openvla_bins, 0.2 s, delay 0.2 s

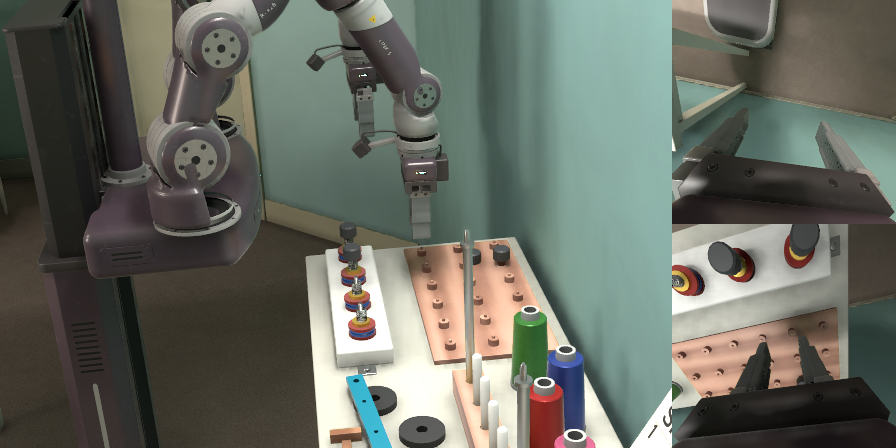R 134 1 1680, 6 91 40, -2 -40 91, 40. L 54 -198 2041, 7 91 41, -8 -40 91, 94. Base. Camera 776, -7 -91 -41

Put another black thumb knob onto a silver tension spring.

149 132 139 127 101 116 109 128 128 128 128 128 128 255 128 128 128
